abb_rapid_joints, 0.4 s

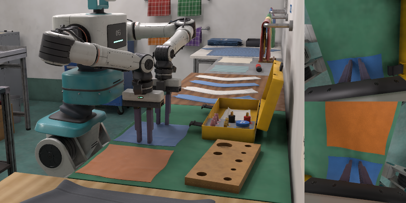R joints 100 70 -113 130 -95 74 -29, 335 -265 814, 0 7 -100, -100 2 0, 25. L joints 93 8 -103 106 -91 72 7, 339 -47 814, 0 -7 -100, 100 -2 0, 23. Torso joints 304. Base. Camera 740 -1544 1265, -28 93 -23, 96 28 -1
T_ROB_R: MoveAbsJ [99.8,70.0,-113.3,130.2,-94.7,73.6,-29.2], vmax, fine, tool0;
T_ROB_R: g_MoveTo 24.9;
T_ROB_L: MoveAbsJ [93.4,7.7,-103.5,105.8,-90.7,72.3,6.9], vmax, fine, tool0;
T_ROB_L: g_MoveTo 22.9;
Set_torso [303.7];
Set_base [0.0,0.0,0.0];

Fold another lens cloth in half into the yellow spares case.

T_ROB_R: MoveAbsJ [99.7,70.0,-113.4,130.2,-94.8,73.5,-29.2], vmax, fine, tool0;
T_ROB_R: g_MoveTo 19.3;
T_ROB_L: MoveAbsJ [93.4,7.7,-103.6,105.8,-90.8,72.3,6.9], vmax, fine, tool0;
T_ROB_L: g_MoveTo 17.3;
Set_base [0.1,-0.1,0.0];
